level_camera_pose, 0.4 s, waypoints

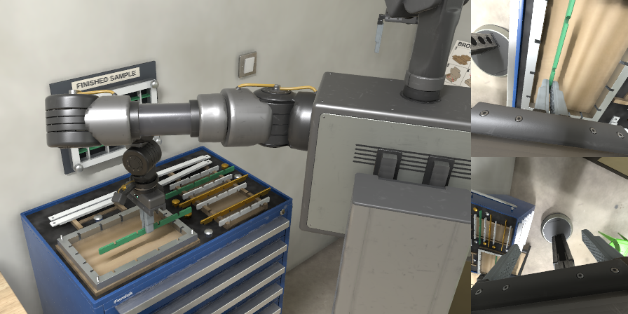R 436 352 1213, 0 100 0, 96 0 -26, 110. L -208 772 1001, 0 100 0, -66 0 75, 4. Base. Camera 850, 1 49 87, 100 -3 0
R609588553500600500596500474110 L448693500500600500434500575004 B500500500

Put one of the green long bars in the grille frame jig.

L443700495500600500434500575000
